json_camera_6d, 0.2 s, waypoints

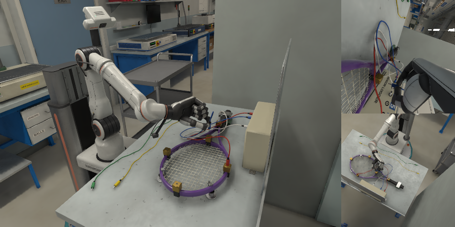R 179 47 991, 91 38 -18, 34 -43 83, 0, tips 25 52 155, 26 78 157, 9 64 88, -15 61 79, -31 60 72. Base. Camera 619, -5 -90 -44
{"arm": {"position": [0.179, 0.047, 0.991], "rotation": [-0.241, 0.818, 0.523, 0.342, -0.433, 0.834], "gripper": 0.000, "thumb": [0.025, 0.052, 0.155], "index": [0.026, 0.078, 0.157], "middle": [0.009, 0.064, 0.088], "ring": [-0.015, 0.061, 0.079], "little": [-0.031, 0.060, 0.072]}, "base": [0.000, 0.000, 0.000]}

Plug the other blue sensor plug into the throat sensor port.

{"arm": {"position": [0.179, 0.055, 0.995], "rotation": [-0.225, 0.816, 0.532, 0.341, -0.445, 0.828], "gripper": 0.000, "thumb": [0.026, 0.058, 0.152], "index": [0.026, 0.073, 0.155], "middle": [0.009, 0.064, 0.088], "ring": [-0.015, 0.062, 0.078], "little": [-0.031, 0.060, 0.072]}, "base": [0.000, 0.000, 0.000]}
